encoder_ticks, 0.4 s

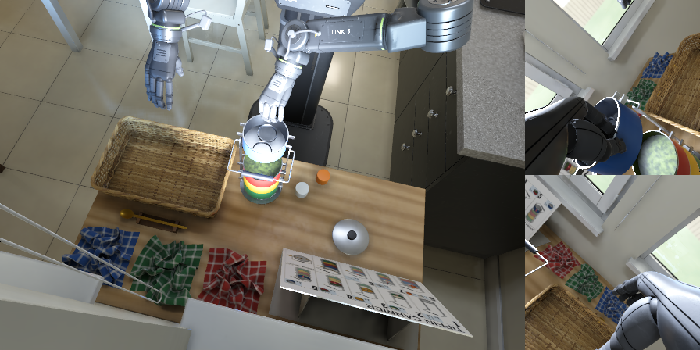R joints 120 69 -110 121 73 -69 55, 500 -272 397, 0 0 -100, 100 0 0, 81, tips 13 -10 103, 18 89 104, 3 90 105, -11 90 102, -24 88 86. L joints 111 13 -114 120 50 -69 98, 460 -48 314, 17 5 -98, -92 36 -15, 0, tips 16 -38 104, 17 -48 106, 4 -43 104, -9 -42 102, -22 -41 91. Torso joints 771. Base. Camera 976 18 1069, -42 -5 -91, -22 97 4
3410,2838,800,3424,2881,1264,2675,81,13,-10,103,18,89,104,3,90,105,-11,90,102,-24,88,86,3315,2198,747,3412,2615,1262,3166,0,16,-38,104,17,-48,106,4,-43,104,-9,-42,102,-22,-41,91,771,0,0,2048

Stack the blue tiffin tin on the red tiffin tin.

3410,2838,800,3425,2881,1264,2676,81,13,-10,103,18,89,104,3,90,105,-11,90,102,-24,88,86,3272,2174,722,3397,2566,1243,3200,0,10,-74,79,15,-20,91,4,-37,101,-9,-36,99,-22,-41,91,771,0,0,2048
